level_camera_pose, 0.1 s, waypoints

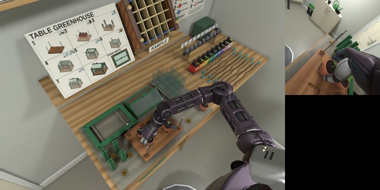R 47 845 350, 0 100 0, -77 0 -64, 43, tips 13 10 105, 20 66 105, 5 66 105, -9 36 47, -18 35 42. Base. Camera 926, 1 80 60, 100 -2 0
R512711338500600500423500436043t500500500i500500500m500500500r500500500l500500500 B500500500

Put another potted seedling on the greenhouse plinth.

R512712337500600500423500436028t500513498i499493499m500493498l501499501
